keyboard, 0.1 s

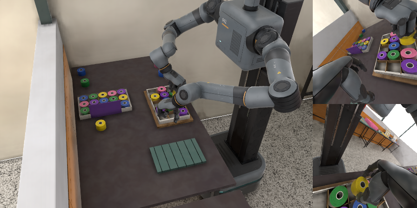R 97 906 1164, 0 100 1, 87 0 -50, 28, tips 17 15 124, 26 73 125, 6 45 63, -14 43 57. L 41 893 957, 0 100 -1, 87 -1 -50, 41, tips 17 -7 123, 27 -85 125, 6 -44 75, -13 -40 67. Base. Camera 997, -1 65 76, 100 1 0

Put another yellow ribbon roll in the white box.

R> a1 f6 x15 L> x1
